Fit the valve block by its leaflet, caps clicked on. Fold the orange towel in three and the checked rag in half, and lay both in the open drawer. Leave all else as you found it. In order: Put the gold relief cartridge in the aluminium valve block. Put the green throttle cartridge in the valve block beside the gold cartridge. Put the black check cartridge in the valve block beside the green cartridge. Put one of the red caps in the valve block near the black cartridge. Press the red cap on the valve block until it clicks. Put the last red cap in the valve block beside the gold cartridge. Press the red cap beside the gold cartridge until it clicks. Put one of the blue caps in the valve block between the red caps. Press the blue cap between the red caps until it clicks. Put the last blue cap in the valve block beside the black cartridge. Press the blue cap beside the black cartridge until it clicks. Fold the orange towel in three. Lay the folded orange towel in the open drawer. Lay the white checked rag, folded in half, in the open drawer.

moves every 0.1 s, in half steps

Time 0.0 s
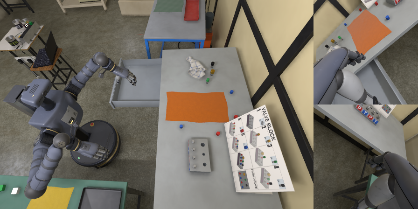C558 R390727315500600500599500484096t515488623i521606624m504606625r487607622l472604602e319718266 L426710425500600500401500516096t515512623i521394624m504394625r487393622l472396602e367706488

hold
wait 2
Re498496499 Le500496503
Re497494497 Le501494506
R500502500e497492495 L500502500e501492508
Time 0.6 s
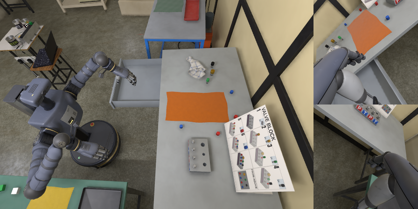C558 R390727315500600500599500484096t515488623i521606624m504606625r487607622l472604602e319717265 L426710425500600500401500516096t515512623i521394624m504394625r487393622l472396602e367705488

Re497490495 Le501492508
Re494488495 Le500490510
Re494486495 Le500488510
Re495484493 Le501486511
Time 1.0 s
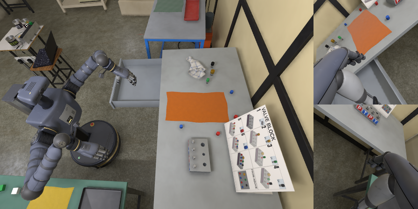C558 R390728315500600500599500484096t515488623i521606624m504606625r487607622l472604602e318715264 L426710425500600500401500516096t515512623i521394624m504394625r487393622l472396602e367703490

Re494482492 Le501484511
Re494482492 Le500484513
Re492480494 Le500482513
Re492478494 Le500480513
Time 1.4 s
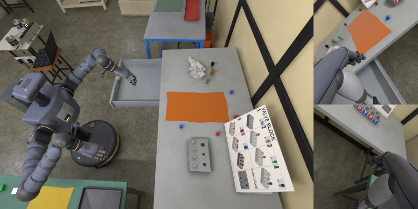C558 R390728315500600500599500484096t515488623i521606624m504606625r487607622l472604602e317711263 L426710425500600500401500516096t515512623i521394624m504394625r487393622l472396602e367699493

Re492478494 Le500480513
Re492478494 Le500480513
Re492476494 Le500480513
Re492474494 Le500478513
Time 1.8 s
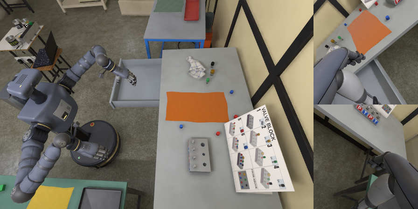C558 R390728315500600500599500484096t515488623i521606624m504606625r487607622l472604602e315706261 L426710425500600500401500516096t515512623i521394624m504394625r487393622l472396602e367694495

Re492474494 Le498476512
Re494476495 Le498478512
Re494476495 Le500478510
Re494472495 L500500500e500476510
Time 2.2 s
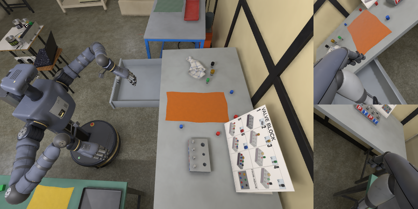C558 R390728315500600500599500484096t515488623i521606624m504606625r487607622l472604602e314700260 L426710425500600500401500516096t515512623i521394624m504394625r487393622l472396602e367689497

Re493470496 Le500474510
Re493470496 Le498474509
Re495474496 Le498478509
Re497476497 Le499478507
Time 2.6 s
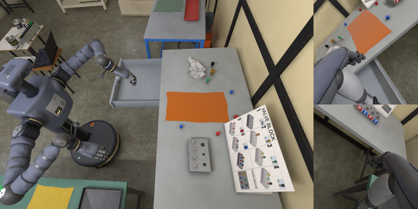C558 R390728315500600500599500484096t515488623i521606624m504606625r487607622l472604602e312694259 L426710425500600500401500516096t515512623i521394624m504394625r487393622l472396602e367684499

Re497474497 Le499476507
Re495470496 Le499474507
Re497468497 Le499472507
Re497470497 Le498472506
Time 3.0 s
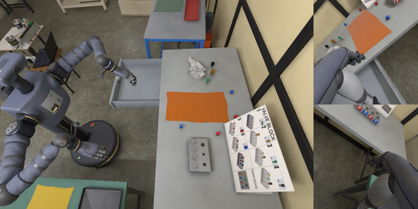C558 R390728315500600500599500484096t515488623i521606624m504606625r487607622l472604602e312688259 L426710425500600500401500516096t515512623i521394624m504394625r487393622l472396602e367678501

Re498474499 Le498476506
Re498478499 Le499482504
Re498482499 L500498500e500484503
R500498500e500484500 Le500486503
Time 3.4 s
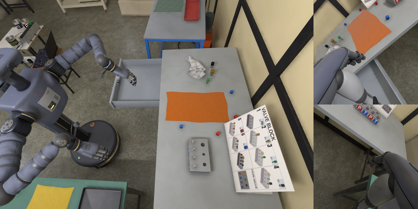C558 R390728315500600500599500484096t515488623i521606624m504606625r487607622l472604602e311683259 L426710425500600500401500516096t515512623i521394624m504394625r487393622l472396602e367674502

Re500486500
hold
Re500492500 L500498500e499490502
hold
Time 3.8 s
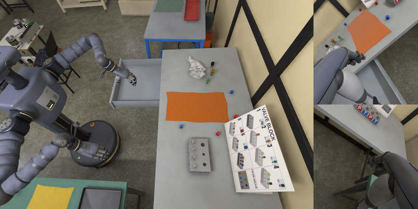C558 R390728315500600500599500484096t515488623i521606624m504606625r487607622l472604602e311681259 L426710425500600500401500516096t515512623i521394624m504394625r487393622l472396602e366672502

hold
hold
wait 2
Lr500504501
Li501500500m501500500r500524499l501512505
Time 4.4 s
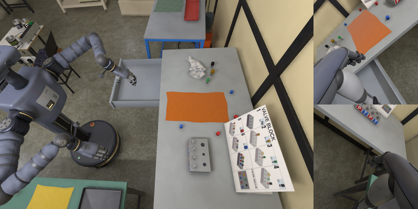C558 R390728315500600500599500484096t515488623i521606624m504606625r487607622l472604602e311680259 L426710425500600500401500516096t515512623i521394624m504394625r488396622l472396602e366672502

Li502500500m502500500r501558481l504543504
Li502500500r502559455l507563480
Lr503538450l506550456
Lr501511468l503522458
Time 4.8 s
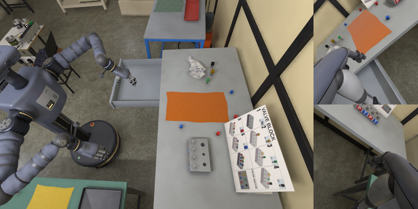C558 R390728315500600500599500484096t515488623i521606624m504606625r487607622l472604602e311680259 L426710425500600500401500516096t515512623i523394624m506394625r490460575l479463575e366671502

Lr501501489l500502476
Ll500499494
Lr500500498l501500498
Rr500497501 Lr500499496l500499498
Ri501500500m501500500r500476499l501488505 Lr500500498l500500498
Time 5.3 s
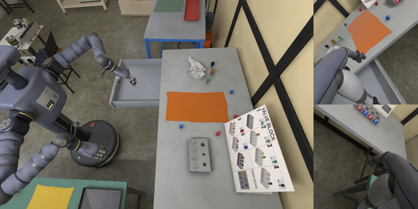C558 R390728315500600500599500484096t515488623i521606624m504606625r487606622l472604602e311680259 L426710425500600500401500516096t515512623i523394624m506394625r490460569l479462561e366671502

Ri502500500m502500500r501442481l504457504 Lr500500498l500500499
Ri502500500r502440455l507437480 Lr500500498l500500499
Rr503462450l506450456
Rl503478458 Lr500500499
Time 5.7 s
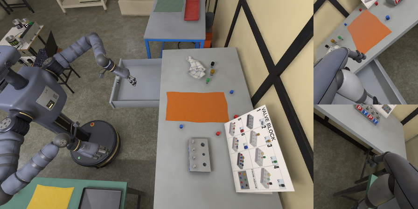C558 R390728315500600500599500484096t515488623i523605624m506606625r489543591l478548596e311680259 L426710425500600500401500516096t515512623i523394624m506394625r490460566l478461560e366671502

Rr501499489l500498476
Rr500500498l500501494
R496494499500502500500t500505501i500491501m500494500r500501496l500501496 L494502511500498500500t500495501i501509501m500506500
R484482494500510500500t500512501i500485501m500488500 L478512539500494500500t500488501i501515501m500512500
